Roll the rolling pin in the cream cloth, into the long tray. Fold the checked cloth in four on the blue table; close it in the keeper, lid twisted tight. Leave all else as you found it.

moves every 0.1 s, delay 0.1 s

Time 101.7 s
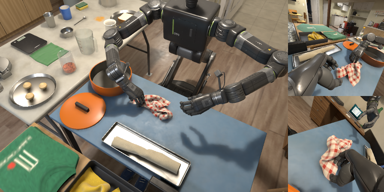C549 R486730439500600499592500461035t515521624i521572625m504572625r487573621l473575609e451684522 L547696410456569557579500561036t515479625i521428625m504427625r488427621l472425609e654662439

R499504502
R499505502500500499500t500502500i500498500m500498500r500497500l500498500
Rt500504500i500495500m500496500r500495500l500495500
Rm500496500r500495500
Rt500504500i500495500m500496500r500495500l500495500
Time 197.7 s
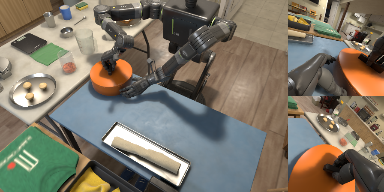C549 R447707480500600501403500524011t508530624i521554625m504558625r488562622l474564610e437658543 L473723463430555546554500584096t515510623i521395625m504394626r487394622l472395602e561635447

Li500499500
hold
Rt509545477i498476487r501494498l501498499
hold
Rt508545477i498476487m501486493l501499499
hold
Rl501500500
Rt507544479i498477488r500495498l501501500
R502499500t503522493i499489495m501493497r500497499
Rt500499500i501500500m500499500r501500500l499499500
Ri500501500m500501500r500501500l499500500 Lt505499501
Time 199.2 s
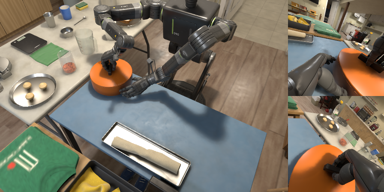C549 R447707479500600501403500525017t508527624i522558625m504561626r488565622l474569609e437658543 L473723463430555546554500584096t516510623i521394624m504394626r487394622l472395602e561635447

Rt505491500i500517499m500514499r500511500l499511500
Rt506491500i500518499m500517498r500512500l499512500
R501499500t504495500i499511500m500511499r500506499l499506500 Lt501499501
Ri499503500m500502500r500501499l499503500
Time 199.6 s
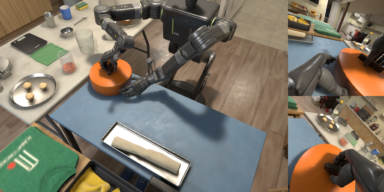C549 R447707479500600501403500525044t513518624i521576625m504578624r488578622l473582609e437658543 L473723463430555545554500584096t518509623i521394624m504394626r487394622l472395602e561635447

Rm500498501l499499500 Lt500499500
R502491500t501500500i500499500r500499500l499498500 L506496498t500499500
R502480501l500497500e501478501 L514491492t499498500e520498488
R502471502e502469503 L521487487t498501501e532498480
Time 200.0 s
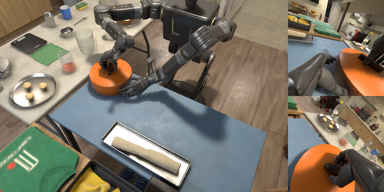C549 R447705479500600501403500525045t515517624i521577625m504578625r488578621l472581609e437657543 L474722463430555546554500584096t518509623i521394624m504394626r487394622l472395602e562635447

R503469502e503472503 L524485486t498503500e535499477
R504471503500495500500e502475507 L523484487t498503500e537498482
R503473505500489500500e501475514 L522483487e536498482
R504474507500484500500e500476518 L521482487t499501500e535496486
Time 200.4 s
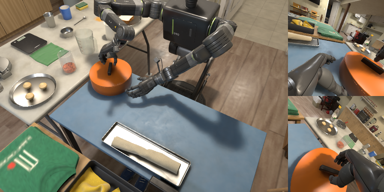C549 R448694480500600500402500520045t515517624i521577625m504577625r488577621l473580609e438646544 L483717457430555545554500584096t515511623i521394624m504394626r487394622l472395602e575633439

R505475508500482500500e502476521 L522481487t500501500
R506477508500482500500e502478522 L522481487
R506478508500483500500e502482522 L522482487
R506478508500483500500e502485522 L521481487
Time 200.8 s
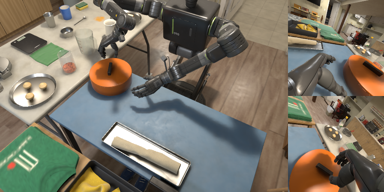C549 R450685483500600500400500496045t515517624i521577625m504577625r488577621l473580609e438636553 L491709452429555545554500584096t515512623i521394624m504394626r487394622l472395602e589630435

R506477508500482500500 L521480487
R506483507500486500500 L517485491
R503491504
hold
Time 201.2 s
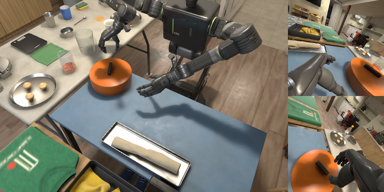C549 R452677486500600501403500475045t515517624i521577625m504577625r488577621l473580609e438632561 L499703447429555545554500584096t515512623i521394624m504394626r487394622l472395602e600625435

R500499499
L501499500
hold
hold
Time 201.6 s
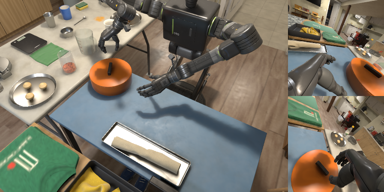C549 R451677486500600501403500475045t515517624i521577625m504577625r488577621l473580609e438632562 L499703447430555545554500584096t515512623i521394624m504394626r487394622l472395602e601625435

hold
hold
hold
hold
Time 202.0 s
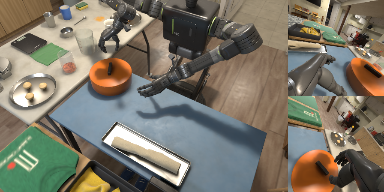C549 R452677486500600501403500475045t515517624i521577625m504577625r488577621l473580609e438632562 L499703447430555545554500584096t515512623i521394624m504394626r487394622l472395602e601625435

hold
hold
hold
hold
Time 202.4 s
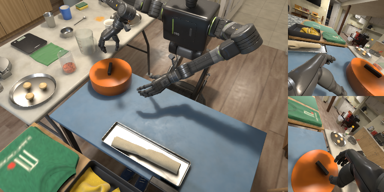C549 R452677486500600501403500475045t515517624i521577625m504577625r488577621l473580609e438632562 L499703447430555545554500584096t515512623i521394624m504394626r487394622l472395602e601625435

hold
hold
hold
hold
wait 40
done
